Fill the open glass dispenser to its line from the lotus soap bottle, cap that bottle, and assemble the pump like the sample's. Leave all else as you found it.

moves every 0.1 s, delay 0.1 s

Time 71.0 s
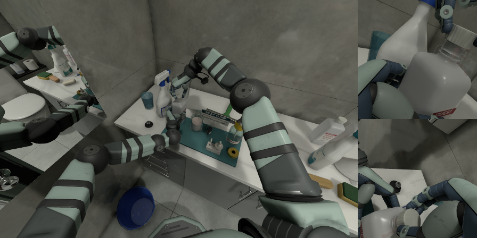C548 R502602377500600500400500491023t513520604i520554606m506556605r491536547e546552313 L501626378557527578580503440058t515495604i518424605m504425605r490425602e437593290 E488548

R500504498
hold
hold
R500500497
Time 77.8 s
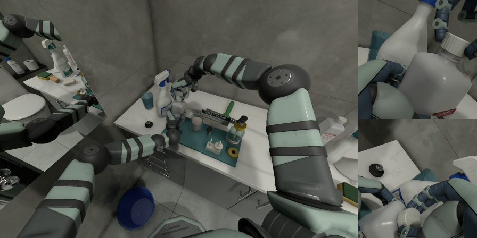C548 R502605378500600499411501547023t512521604i520555605m505557605r492534553e559540308 L500626378557527578580503440058t515495604i518424605m503425605r490425602e437593290 E488548

R500499500501548499500r500500498
R500499500501548499500r500500498
R500499500501548499500
R500499500501548500500r500500498
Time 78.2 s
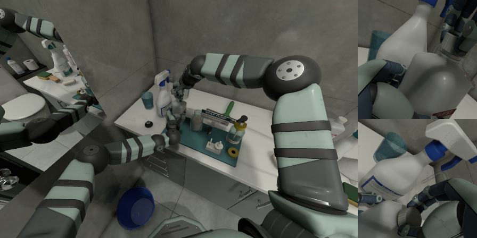C548 R502605378500600500462500592023t512521604i520555605m506557605r492534551e555535306 L501626378557527578580503440058t515496604i518425605m503425605r490425602e437593290 E488548

R500500500500549500500
R500500499500548500500
R500501498500545499500r500501498
R499500498500530500500
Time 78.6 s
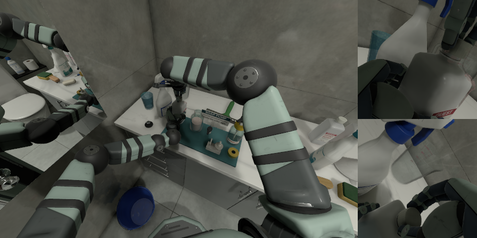C548 R502605379500600500537500593022t512521604i520555605m506557605r492534549e528541304 L501626378557527578580503440058t515496604i518425605m503425605r490425602e437593290 E488548

hold
R502500498500502500500
Rr499501499
hold
